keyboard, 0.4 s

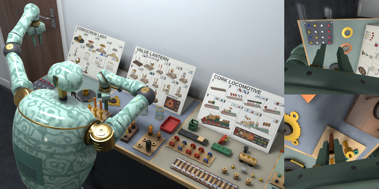R -180 1231 1498, 0 100 0, 15 0 -99, 12. L -621 1015 1844, -1 100 -1, 75 1 66, 28. Base. Camera 1299, 1 60 80, 100 -2 0

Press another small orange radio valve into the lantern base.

R> r15 w1 x12
